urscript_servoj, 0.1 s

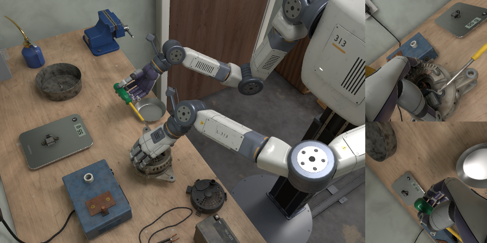R joints 6 11 29 107 27 -67 139, 577 -453 166, 99 12 -2, 2 -27 -96, 19, tips 17 33 123, 21 68 126, 4 66 124, -12 65 122, -28 64 109. L joints 69 -10 -91 60 38 -62 76, 591 -207 108, -3 -14 -99, -99 15 1, 96, tips 18 23 119, 23 -108 123, 4 -106 126, -12 -103 123, -27 -96 107. Torso joints 846. Base. Camera 833 280 914, -38 -52 -77, -85 53 6
servoj([0.0970, 0.1936, 0.5065, 1.8662, 0.4687, -1.1631, 2.4314]) # right
rq_move(205) # right
set_thumb([0.017, 0.033, 0.123]) # right
set_index([0.021, 0.068, 0.126]) # right
set_middle([0.004, 0.066, 0.124]) # right
set_ring([-0.012, 0.065, 0.122]) # right
set_little([-0.028, 0.064, 0.109]) # right
servoj([1.2091, -0.1797, -1.5864, 1.0439, 0.6675, -1.0790, 1.3308]) # left
rq_move(0) # left
set_thumb([0.018, 0.023, 0.119]) # left
set_index([0.023, -0.108, 0.123]) # left
set_middle([0.004, -0.106, 0.126]) # left
set_ring([-0.012, -0.103, 0.123]) # left
set_little([-0.027, -0.096, 0.107]) # left
set_torso([0.846])
set_base([0.000, 0.000, 0.0000])

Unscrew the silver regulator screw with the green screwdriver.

servoj([0.1192, 0.2161, 0.4925, 1.8283, 0.4955, -1.1617, 2.4007]) # right
rq_move(243) # right
set_thumb([0.013, 0.056, 0.113]) # right
set_index([0.021, 0.053, 0.121]) # right
set_middle([0.005, 0.057, 0.121]) # right
set_ring([-0.012, 0.062, 0.121]) # right
servoj([1.1999, -0.1770, -1.5984, 1.0456, 0.6443, -1.0689, 1.3467]) # left
set_thumb([0.011, -0.021, 0.125]) # left
set_index([0.019, -0.064, 0.127]) # left
set_middle([0.007, -0.079, 0.126]) # left
set_ring([-0.010, -0.092, 0.124]) # left
set_base([0.000, 0.000, 0.0001])
